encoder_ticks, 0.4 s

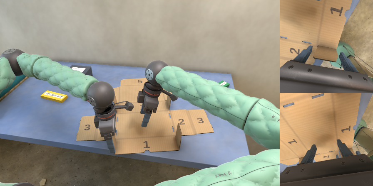R joints 108 63 -104 124 110 -79 -53, 609 -246 869, -10 24 -97, -93 -37 1, 68. L joints 92 14 -87 124 90 -88 41, 487 -163 841, 3 -8 -100, -93 -37 0, 90. Torso joints 464. Camera -33 -470 1466, 77 28 -57, 32 -95 -3
3280,2760,868,3458,3297,1154,1444,68,3099,2210,1056,3454,3075,1048,2518,90,464

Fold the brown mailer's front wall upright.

3242,2716,844,3454,3254,1210,1473,96,3098,2208,1054,3455,3069,1050,2521,90,466
